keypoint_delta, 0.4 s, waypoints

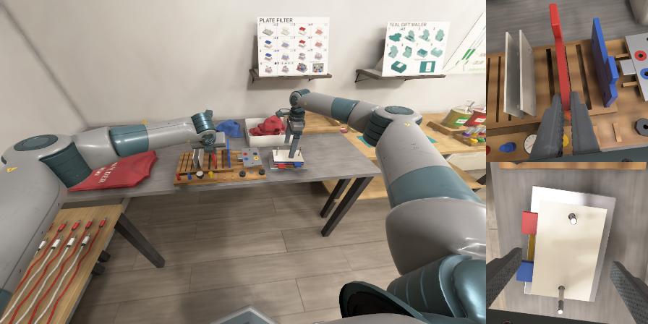R 243 508 694, 0 100 0, 4 0 100, 120. L -141 463 604, -6 82 57, 99 0 11, 10. Base. Head -18 41. Camera 611, 0 66 75, 100 0 0

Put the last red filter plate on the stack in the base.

R442424508403479502517514471 L512428455517492507537498508 B500500500
